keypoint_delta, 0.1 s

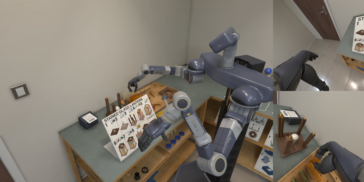R -64 768 1352, -1 100 -1, -93 0 36, 16, tips 15 31 124, 24 62 125, 6 62 125, -10 40 66, -21 39 60. L 48 600 582, 0 100 0, 97 0 26, 96, tips 15 12 123, 21 -106 124, 4 -106 125, -13 -107 122, -28 -104 102. Base. Camera 963, -2 49 87, 100 4 0

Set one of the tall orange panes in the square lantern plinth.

R513525528494500497510500508t500500500m500500499r499500500l500500500 L500500500 B500500500
